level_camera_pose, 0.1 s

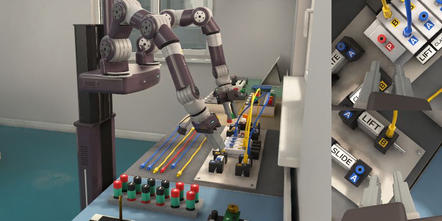R 193 429 1244, 51 85 8, 48 -21 -85, 21. L 320 430 1669, 26 92 -29, -94 17 -29, 21. Base. Camera 559, 0 23 97, 100 0 0
R548607561551585508548479415021 L580607667526592471406517471021 B500500500

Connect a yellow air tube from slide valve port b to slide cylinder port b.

R543607562543590499554473420021 L577607673522596483404518479021
